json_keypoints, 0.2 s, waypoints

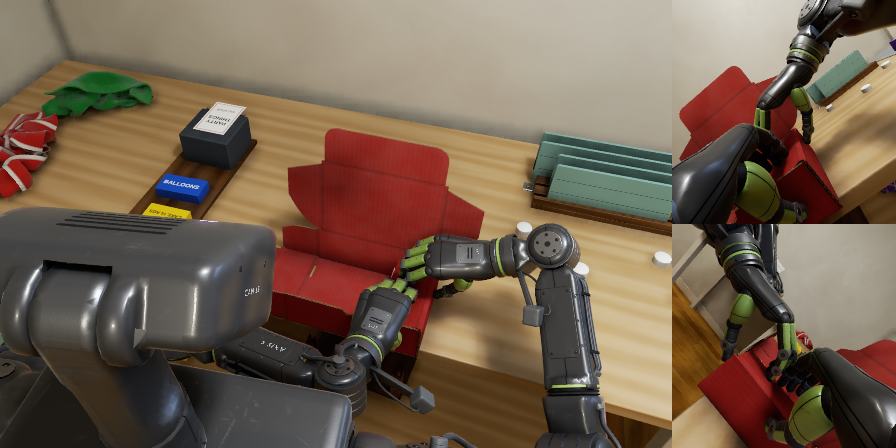R 464 -194 877, 17 43 -89, -14 90 41, 41, tips 16 16 124, 21 72 125, 4 73 125, -12 74 122, -28 76 110. L 406 -166 863, 57 -14 -81, -79 18 -59, 58, tips 15 -5 125, 21 -81 125, 4 -75 125, -12 -73 122, -27 -89 109. Base. Camera -136 -185 1618, 69 16 -71, 20 -98 -2
{"right": {"points": [444.3, -245.0, 983.5, 468.4, -221.6, 864.2, 459.9, -166.1, 889.2], "thumb": [15.5, 15.9, 124.3], "index": [20.6, 71.8, 125.2], "middle": [3.9, 72.9, 124.9], "ring": [-12.5, 73.5, 121.7], "little": [-27.6, 76.0, 109.5]}, "left": {"points": [337.7, -149.5, 960.4, 375.6, -158.5, 840.4, 436.8, -172.9, 886.0], "thumb": [15.1, -4.9, 125.4], "index": [20.7, -80.6, 125.3], "middle": [3.6, -74.7, 124.9], "ring": [-12.3, -72.9, 121.6], "little": [-27.3, -88.8, 109.3]}, "base": [0.0, 0.0, 0.000]}

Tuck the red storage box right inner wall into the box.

{"right": {"points": [442.1, -229.9, 976.5, 466.8, -220.6, 856.0, 460.1, -166.4, 872.3], "thumb": [15.5, 18.0, 123.9], "index": [21.0, 67.6, 125.5], "middle": [3.9, 69.0, 124.9], "ring": [-12.5, 68.7, 121.7], "little": [-27.6, 72.1, 109.5]}, "left": {"points": [338.1, -150.6, 958.2, 375.9, -159.4, 838.6, 435.4, -173.8, 882.0], "thumb": [15.6, -6.3, 125.9], "index": [20.8, -75.5, 125.0], "middle": [4.2, -76.9, 125.2], "ring": [-12.3, -72.8, 121.6], "little": [-27.7, -90.3, 108.8]}, "base": [-0.2, 0.1, 0.000]}
